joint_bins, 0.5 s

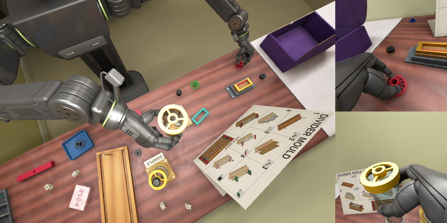R joints 108 4 -84 64 -98 45 -90, 626 177 343, 3 80 -59, 100 -4 0, 47, tips 13 9 105, 20 69 105, 5 69 105, -8 36 47, -18 35 43. L joints 80 97 -99 74 110 -28 22, 435 670 21, 33 -31 -89, -69 -73 0, 5, tips 13 -26 104, 14 -52 105, 5 -37 59, -8 -34 53, -17 -33 48. Torso joints 665. Base. Camera 687 144 696, -26 11 -96, 43 90 -2

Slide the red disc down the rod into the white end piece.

128 128 127 128 128 127 128 103 128 128 128 128 128 128 128 128 128 128 128 128 128 128 128 155 139 151 178 69 86 180 0 128 127 127 128 129 127 128 128 126 128 128 125 127 128 125 128 128 128 128
